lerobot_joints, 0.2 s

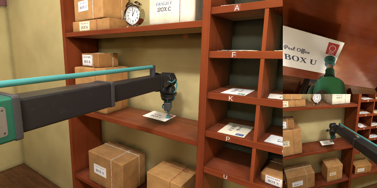R joints -49 90 277 290 0 -86 -23, 745 803 986, 5 5 -100, 95 -30 3, 0. Torso joints 678. Camera 512 -252 1314, 9 98 -19, 100 -10 -1
{"j1.pos": -49.1, "j2.pos": 90.1, "j3.pos": 277.1, "j4.pos": 290.2, "j5.pos": 0.0, "j6.pos": -85.9, "j7.pos": -23.4, "grip.pos": 0, "t1.pos": 677.6}

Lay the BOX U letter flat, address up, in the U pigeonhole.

{"j1.pos": -47.4, "j2.pos": 90.5, "j3.pos": 241.8, "j4.pos": 254.7, "j5.pos": 0.4, "j6.pos": -77.6, "j7.pos": -20.6, "grip.pos": 0, "t1.pos": 677.5}
